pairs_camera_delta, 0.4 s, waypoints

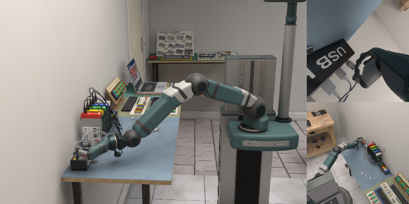R -316 188 1436, -97 -11 21, -24 41 -88, 0, tips 17 38 107, 22 52 108, 6 46 62. Base. Camera 681, -2 -96 -29

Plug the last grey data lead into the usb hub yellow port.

position x=+6 y=+1 z=+8 rotation rx=-3.2 ry=+1.9 rz=-3.4 grip=+1 thumb thumb_x=+2 thumb_y=+11 thumb_z=-5 index index_x=-1 index_y=-9 index_z=-6 middle middle_x=+0 middle_y=+0 middle_z=+0 | base forward=+0 left=+0 turn_left=+0.0
